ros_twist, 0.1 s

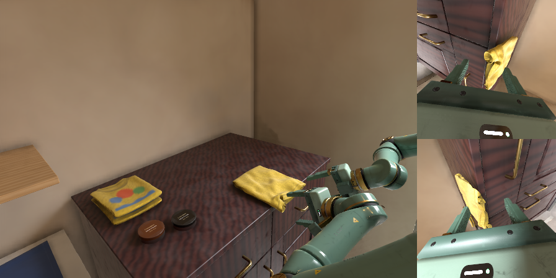R 448 -71 17, 85 21 -49, -47 -12 -87, 77. L 448 70 17, 85 -21 -49, 47 -11 87, 77. Base. Camera 174 669 487, 69 -64 -35, -69 -72 -6

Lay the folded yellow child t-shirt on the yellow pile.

right_twist: {linear: {x: 0.039, y: 0.004, z: -0.009}, angular: {x: 0.03, y: -0.17, z: -0.05}}
right_gripper: {position: 0.073}
left_twist: {linear: {x: 0.042, y: -0.001, z: -0.007}, angular: {x: -0.02, y: -0.17, z: 0.05}}
left_gripper: {position: 0.072}
cmd_vel: {linear: {x: 0.000, y: 0.000}, angular: {z: 0.00}}
